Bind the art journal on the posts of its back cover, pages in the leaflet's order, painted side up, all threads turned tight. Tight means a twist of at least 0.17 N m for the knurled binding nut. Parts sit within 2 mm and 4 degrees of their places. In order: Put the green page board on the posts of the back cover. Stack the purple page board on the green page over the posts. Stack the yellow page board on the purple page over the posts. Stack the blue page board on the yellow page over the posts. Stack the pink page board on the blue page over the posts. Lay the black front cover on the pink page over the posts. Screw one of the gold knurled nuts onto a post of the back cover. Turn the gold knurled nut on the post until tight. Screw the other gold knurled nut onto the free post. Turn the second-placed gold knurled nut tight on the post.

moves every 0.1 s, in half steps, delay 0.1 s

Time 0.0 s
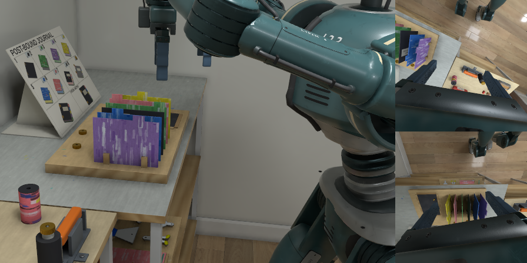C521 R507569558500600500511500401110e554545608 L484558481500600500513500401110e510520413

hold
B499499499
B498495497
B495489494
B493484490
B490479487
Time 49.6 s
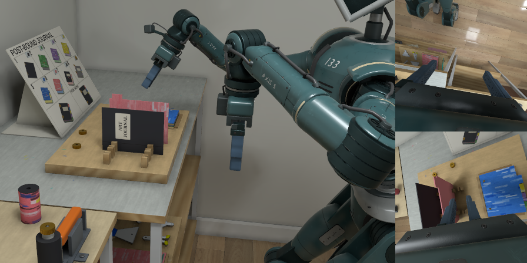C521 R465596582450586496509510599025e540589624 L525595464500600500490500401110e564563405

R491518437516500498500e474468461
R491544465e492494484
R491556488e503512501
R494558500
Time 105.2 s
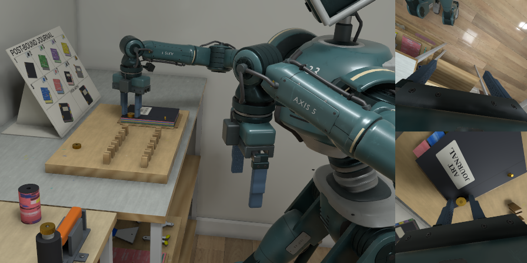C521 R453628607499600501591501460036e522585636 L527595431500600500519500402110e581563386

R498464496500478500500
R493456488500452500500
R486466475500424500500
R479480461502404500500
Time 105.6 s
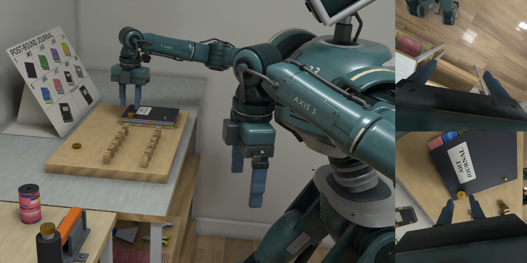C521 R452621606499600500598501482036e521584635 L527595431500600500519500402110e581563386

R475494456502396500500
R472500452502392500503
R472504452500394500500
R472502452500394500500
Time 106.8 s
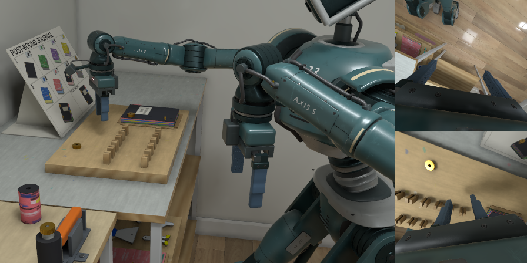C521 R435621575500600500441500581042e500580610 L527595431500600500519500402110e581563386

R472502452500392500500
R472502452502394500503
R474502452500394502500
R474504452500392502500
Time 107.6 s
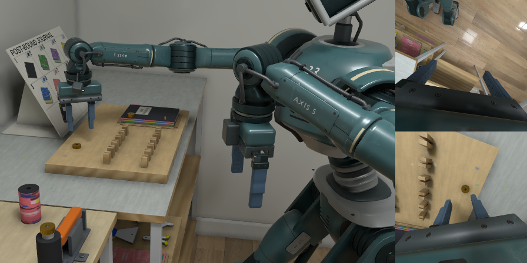C521 R424623557500600500418500443045e492575587 L527595431500600500519500402110e581563386

R493532485500394502500
R496532494500396500500
R498528498500412500500
R500522500500434500500
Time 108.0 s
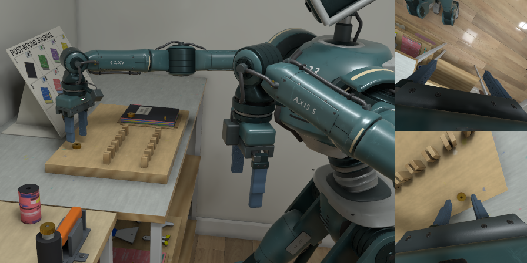C521 R423629555500600500475500403045e492577584 L527595431500600500519500402110e581563386

R500518500500462502500
R500512502
R500506502500498500500
hold
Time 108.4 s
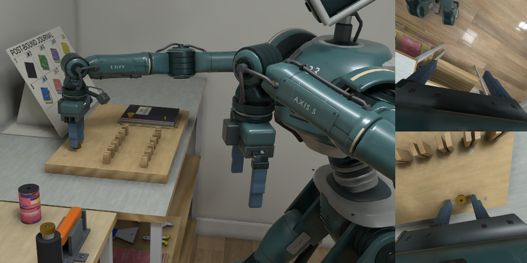C521 R423632555499600500492500400045e492578585 L527595431500600500519500402110e581563386

hold
R500500500
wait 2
R500502500502500500496
R500502498502500500488
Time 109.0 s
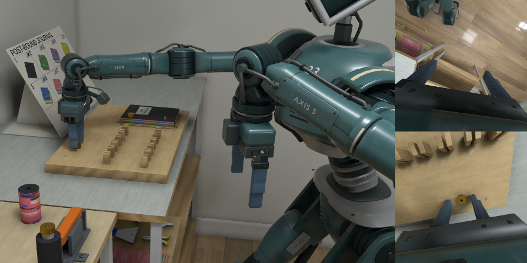C521 R423632555499600500492500400045e492578585 L527595431500600500519500402110e581563386

R500506498
R498510500500500500494
R500510500
R500506500500500500470
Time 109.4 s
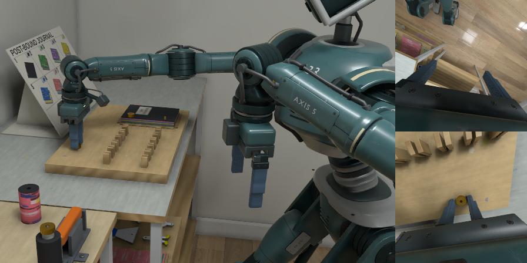C521 R422633555499600501492501400030e492579584 L527595431500600500519500402110e581563386

hold
hold
hold
R500498500
R500478500
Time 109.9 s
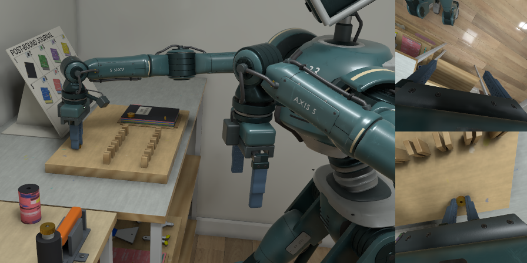C521 R423634555499600501492501400020e492579584 L527595431500600500519500402110e581563386

R500454500
R506424506
R519414517
R543434541498496500500
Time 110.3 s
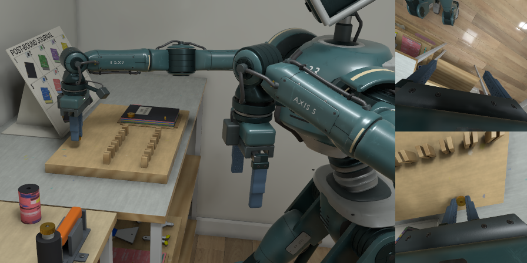C521 R423625555499600501492501400020e492575585 L527595431500600500519500402110e581563386

R567468559498490500500
R580492572500484498500
R586498574500478498500
R586500574500476498500
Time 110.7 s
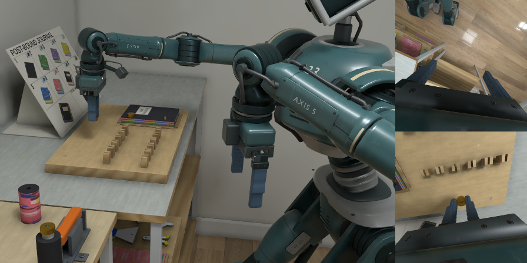C521 R435616566498600501498501400020e498574606 L527595431500600500519500402110e581563386

R586500574500476498500
R584500574502476498500
R584502574502476498500
R584502574500478498500
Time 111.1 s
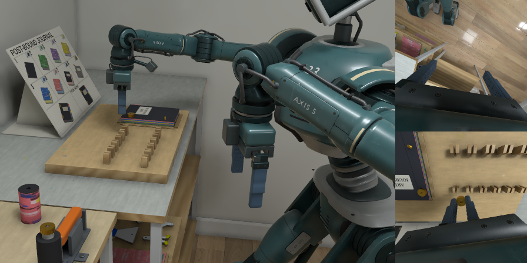C521 R454616583499600501517501402020e515575631 L527595431500600500519500402110e581563386

R584500574500478498500
R586500574500476498500
R582502570500476498500
R562510553500480500500
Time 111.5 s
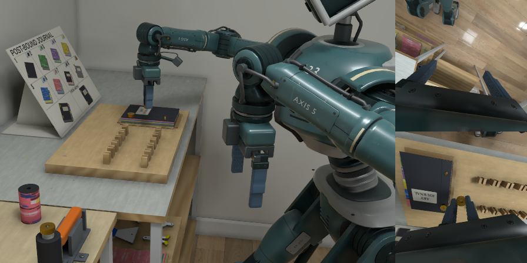C521 R472616598499600500533501406020e534573645 L527595431500600500519500402110e581563386

R539518533500486500500
R517520517500492498500
R504514506500496498500
R500508500
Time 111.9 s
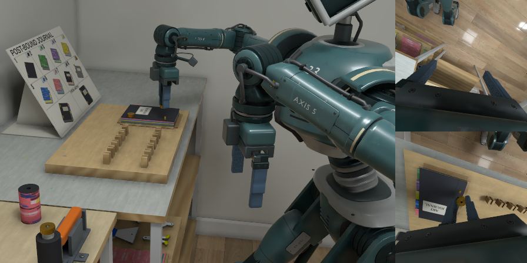C521 R479619604499600500542500409020e541572648 L527595431500600500519500402110e581563386

hold
R500502500
hold
hold
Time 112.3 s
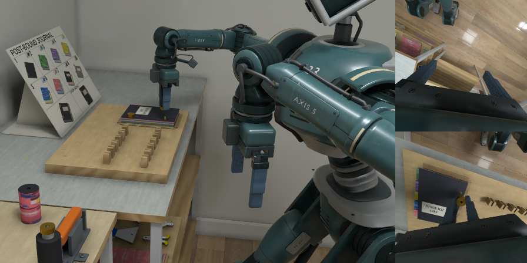C521 R479620604499600500542500409020e541572648 L527595431500600500519500402110e581563386

hold
R502506502
R504516504
R504524504
R504526504
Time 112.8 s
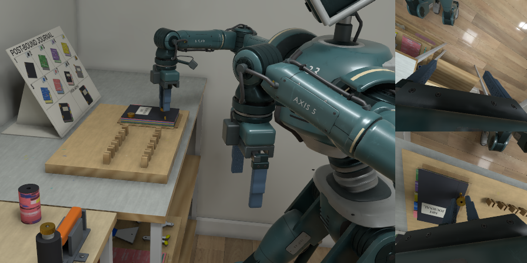C521 R480622605499600500542500409020e542572648 L527595431500600500519500402110e581563386

R504522504
R500516502
R500514500
R500512498
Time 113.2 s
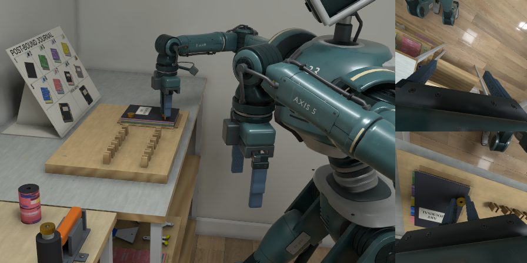C521 R480626605499600500542500409020e542572648 L527595431500600500519500402110e581563386

R500510500
hold
hold
hold
R498504500500550502500
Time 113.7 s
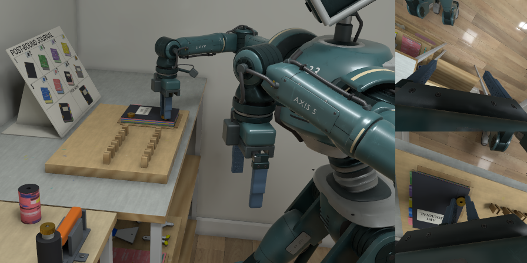C521 R480628605500600500542500409020e542573648 L527595431500600500519500402110e581563386

R500504500500600502500
R498504500500624500500
R498502500498624500500
R498504500498626500500
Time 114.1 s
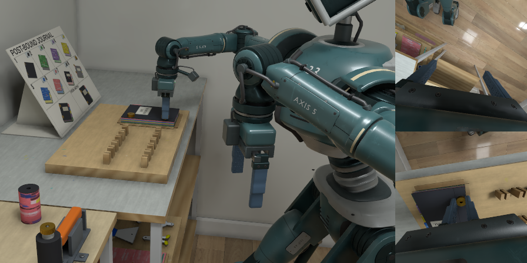C521 R480628605499600501488501401020e542573648 L527595431500600500519500402110e581563386

R498504500498626500500
R498504500498626502500
R498504502498626502500
R498504502498626502500
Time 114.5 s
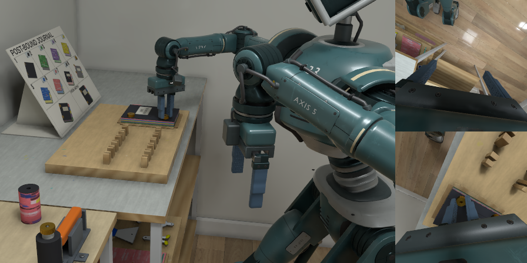C521 R480628605499600501415500447020e542573648 L527595431500600500519500402110e581563386

R498502502498626500500
R498502502500626500500
R500502502500626500500
R500502502500626502500e500492502
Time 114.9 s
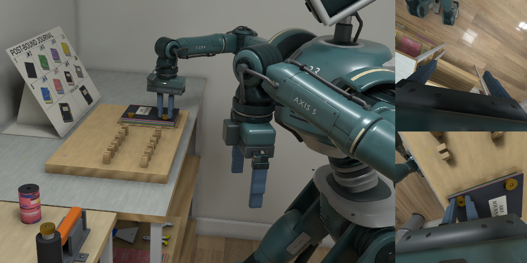C521 R480628605499600500410499543020e542574648 L527595431500600500519500402110e581563386

R500502502500626500500
R500502502498624500500
R500502502498624500500
R500502502498624500500
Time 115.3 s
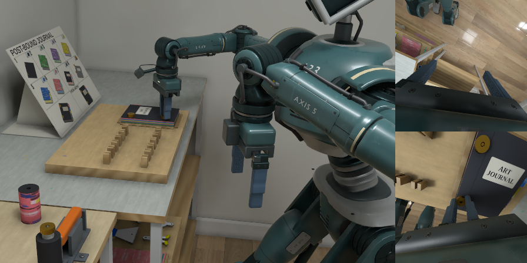C521 R480628605499600500478499597020e542573648 L527595431500600500519500402110e581563386

R500502502500626500500
R500502502500626500500
R500502500498624500500
R500502500498624500500
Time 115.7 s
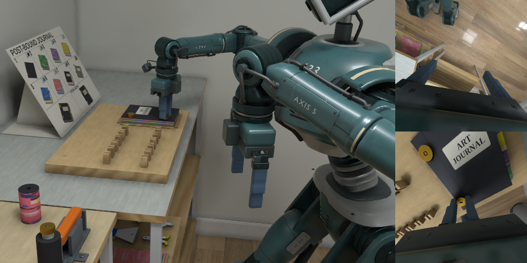C521 R480628605499600501562500578020e542573648 L527595431500600500519500402110e581563386

R500502500498626500500
R500502500498624502500
R500502500500624502500
R500502500498624500500
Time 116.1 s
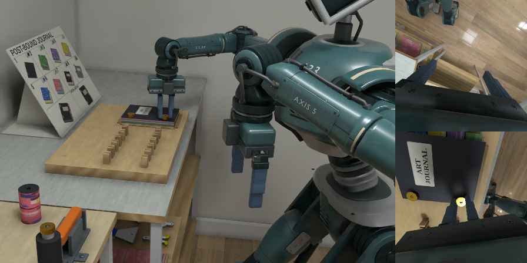C521 R480628605499600500599501512020e542573648 L527595431500600500519500402110e581563386

R500502500498616500500
R500502500500576500500
R500502500500530500500
hold
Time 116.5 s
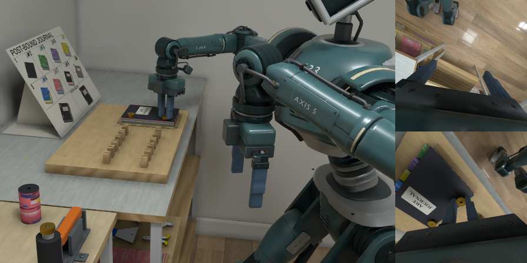C521 R480628605499600501580501440020e542574648 L527595431500600500519500402110e581563386

hold
R498502500500500500510
R498502500500500500509
hold
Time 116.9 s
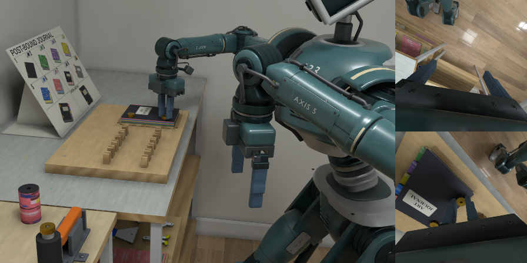C521 R480628605499600501578501438025e542574648 L527595431500600500519500402110e581563386

hold
R502500500500490500500
R500500500500452500500
R500500500500410500500
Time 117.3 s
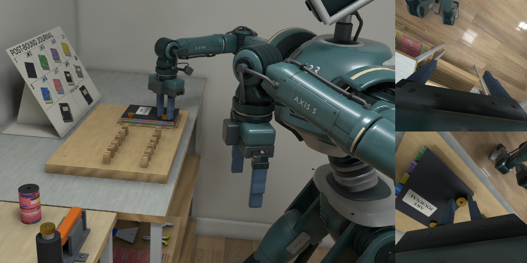C521 R480628605499600501582501443029e542574648 L527595431500600500519500402110e581563386

R500498500500386500500
R500498500502382500500
R500500500502382500500
R500500498500382500500
